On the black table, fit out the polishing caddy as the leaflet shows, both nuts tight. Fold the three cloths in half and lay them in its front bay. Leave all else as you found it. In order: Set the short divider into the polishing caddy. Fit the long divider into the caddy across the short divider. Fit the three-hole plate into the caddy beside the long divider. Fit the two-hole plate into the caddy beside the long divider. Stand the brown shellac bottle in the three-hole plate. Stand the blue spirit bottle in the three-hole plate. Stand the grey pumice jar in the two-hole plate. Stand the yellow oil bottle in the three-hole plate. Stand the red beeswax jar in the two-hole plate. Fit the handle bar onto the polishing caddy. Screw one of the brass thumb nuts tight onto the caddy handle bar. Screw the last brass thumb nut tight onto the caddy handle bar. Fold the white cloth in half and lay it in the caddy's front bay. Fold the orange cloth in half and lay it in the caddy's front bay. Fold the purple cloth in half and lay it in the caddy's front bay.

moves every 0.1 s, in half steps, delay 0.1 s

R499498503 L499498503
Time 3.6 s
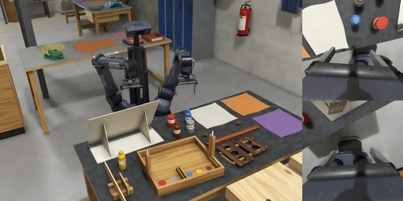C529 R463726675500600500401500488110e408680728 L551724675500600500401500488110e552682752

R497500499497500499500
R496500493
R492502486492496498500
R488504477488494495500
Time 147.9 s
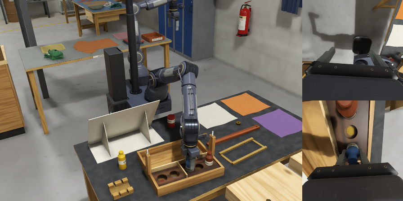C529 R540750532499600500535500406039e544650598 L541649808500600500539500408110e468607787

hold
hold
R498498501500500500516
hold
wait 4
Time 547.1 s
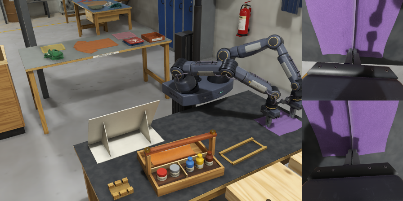C529 R677763635500600500543500410003e608666646 L724763658500600500457500590003e698652710

R497444502 L497444502
R499434503500502500500 L498434501
R497432502 L498430501
R496428500 L497428499
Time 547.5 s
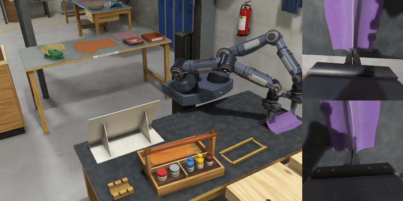C529 R677752635500600500543500410003e607661647 L724752658500600500457500590003e696646713

R492428498 L492428498
R482426492 L482426492
R469426486497500499500 L469424486498500501500
R452430477 L454428478497500499500
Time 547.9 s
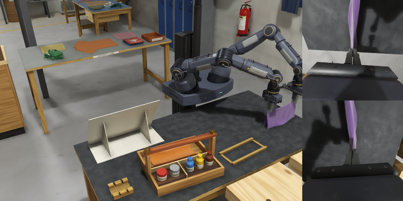C529 R673735634500600499543499410003e600649647 L721735656500600500457500590003e691636717

R440434470497500499500 L443436471
R429452463497500499500 L431454462496502498500
R423472457495502499500 L424472454495502499500
R419488453493502497500 L419486450493502497500
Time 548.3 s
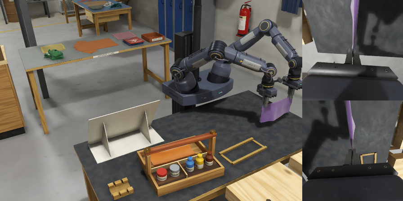C529 R660725626501600497542496410003e587637644 L707725649501600497458503591003e684629716

R415494451493504497500 L416492445493502497500
R412496450495504499500 L416496445493504497500
R412496450495502499500e430476484 L416496445493504497500
R415496451492502498500e432480487 L416496448492502498500
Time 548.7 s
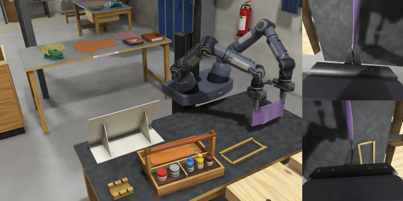C529 R642724616503600492540492409003e572630641 L690724637503600493460508591003e678628710

R412496450492504498500 L415496446492502498500
R415494451493502497500 L417496447493502497500
R415494451493502497500 L419494446493502497500
R415496451493504497500 L416494445493504497500
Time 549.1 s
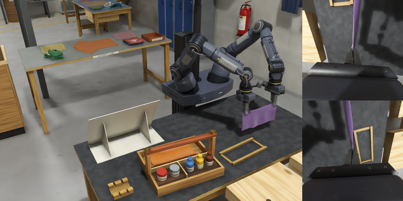C529 R624723605505599487539486409003e558626640 L672723625505599488461513591003e670628702

R415496451493504500500 L416494445492504498500
R415496451493502500500 L417496447492502498500
R414496449493502497500 L417496447492502498500
R412496450493502497500 L416496445493504497500
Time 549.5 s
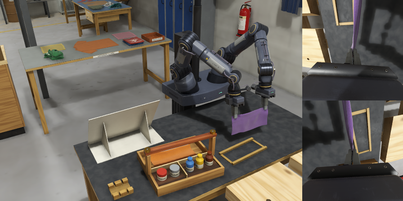C529 R608723596506598483537482409003e550624641 L657723615506598483463518591003e664629696

R416496452493504497500 L417494447493504497500
R422496455492504498500 L422496451493502497500
R430494460 L432494456492502498500
R441494467495502499500 L444496464
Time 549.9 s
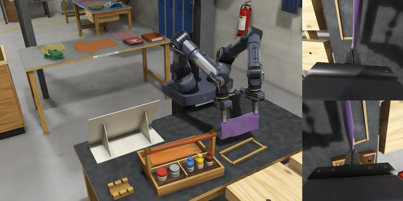C529 R589722584508597478534476409003e537622643 L638722603508597479466523591003e651634686

R454496474 L456496473495502499500
R470498485497500499500 L472498484
R483496491497500499500 L483496491
R493498497 L493498497
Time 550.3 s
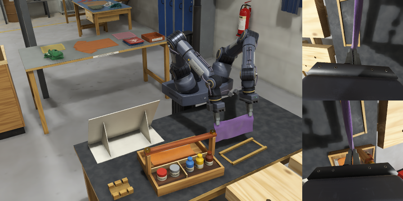C529 R582722580509597476533474409003e533622644 L631722598508597476467525591003e646636683

R497498499
hold
hold
hold
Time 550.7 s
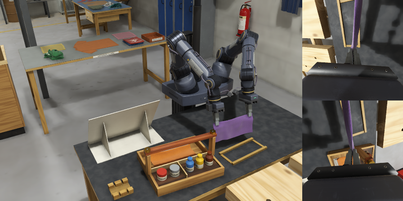C529 R582722579509597476533474409003e533622644 L631722598508597476467525591003e646636682

hold
hold
R503498505 L503498505
R504498507 L506498506
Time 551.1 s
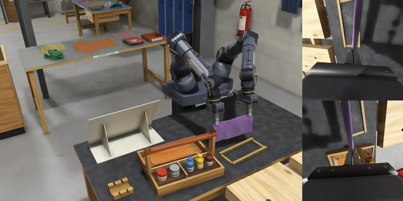C529 R582722580509597476533474409003e533622644 L631722598508597476467525591003e646636683

hold
hold
R501498502
hold
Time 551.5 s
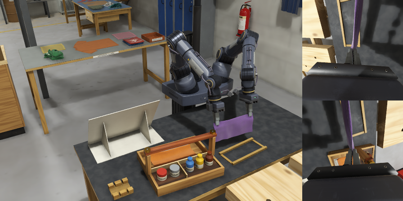C529 R582722580509597476533474409003e533622644 L631722598508597476467525591003e646636683

hold
hold
B499499500
B496492500
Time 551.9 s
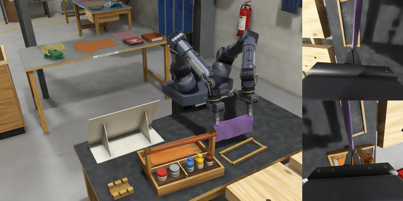C529 R582722580509597476533474409003e533622644 L631722598508597476467525591003e646636683

B489481500
L495498503499500498500 B481468500
L492498502 B474458500
B471450500
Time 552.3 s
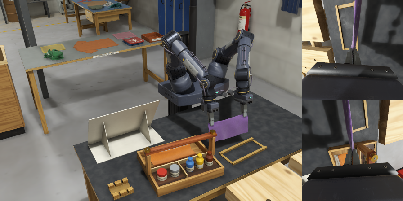C529 R572722580508597476533474409003e525622644 L621722598508597476467525591003e638636683

B469448501
B470448501
B472452500
B476459500
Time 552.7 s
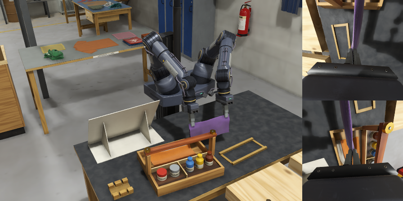C529 R543722580509597476533474409003e494622644 L592722598509597476467525591003e607636683

B482470500
B489482500
B496491500
B500487500
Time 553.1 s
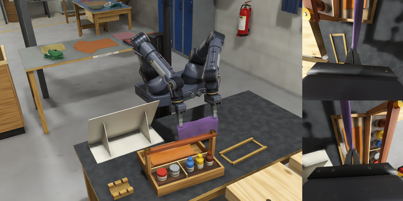C529 R533722580509597476533474409003e484622643 L582722598509597476467525591003e597636683

B501474500
B500459500
B499448500
B499441500
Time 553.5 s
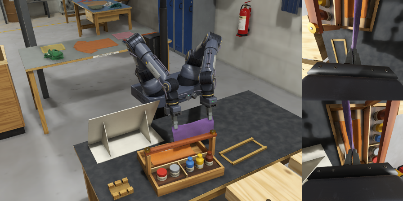C529 R520722572509597475533474409003e471622636 L569722590508597476467525591003e583636675

B500443500
B500447500
B500456500
B500470500
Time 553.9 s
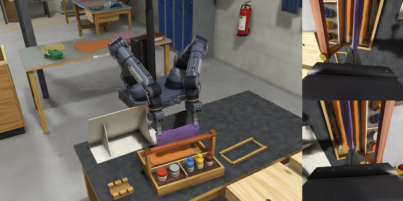C529 R502722561509597476533474409003e455622626 L551722580509597476467525591003e568636666

B500486500
hold
hold
hold
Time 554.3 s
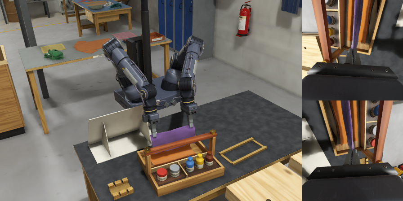C529 R498722559509597476534474409003e449622623 L547721577508597476466525591003e562635662

hold
hold
hold
hold
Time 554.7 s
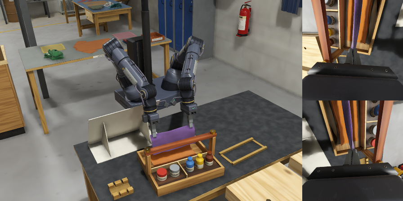C529 R497722559509597476533474409003e448622622 L546722577509597476467525591003e561636662

hold
hold
L499498503
hold
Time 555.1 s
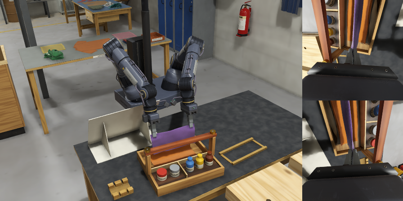C529 R498722559509597476533474409003e448622622 L547722577509597476467525591003e561636662

hold
hold
hold
hold
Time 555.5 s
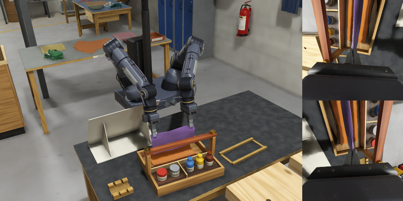C529 R498722559509597476533474409003e448622622 L546722577509597476467525591003e561636662

hold
hold
hold
hold
R502500499 L502500499
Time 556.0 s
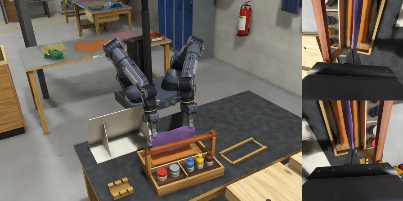C529 R498722559509597476533474409003e448622622 L546722577509597476467525591003e561636662

R502502496497500499500 L504504495497500499500
R505506488495500499500 L507508489495500499500
R508510482493500497500 L509510483492500498500
R509512476491500496500 L509512476491500496500
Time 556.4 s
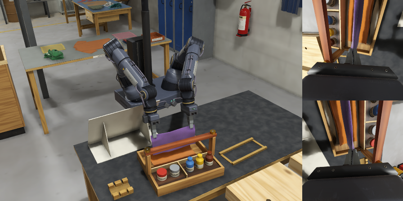C529 R498723557509596474533473410003e449623622 L547723576509596475467527590003e561637661

R510514473491500496500 L511516472490500494500
R511514472489500497500 L513518471490500494500
R511516472489500497500 L513516471489500497500
R511516475491500496500 L511516475489500497500
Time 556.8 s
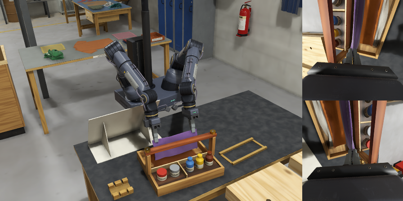C529 R500727550512594468533465412003e452626618 L549727569512594468468534588003e560641658

R507518477491500496500 L509518476491500496500
R506520483 L508520482493500497500
R506520487496500500500 L506520487
R505520492497500499500 L505520492497500499500
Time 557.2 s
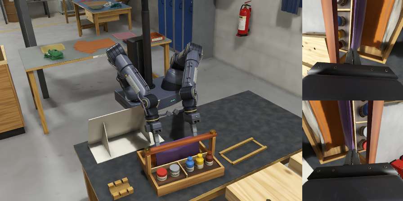C529 R502730546514592463532461414003e453628615 L551730564514592463468539586003e559644656

R502518496 L504520495497500499500
R500516504 L500516504
R497512511 L497512511
R496508516 L496508516500500500500
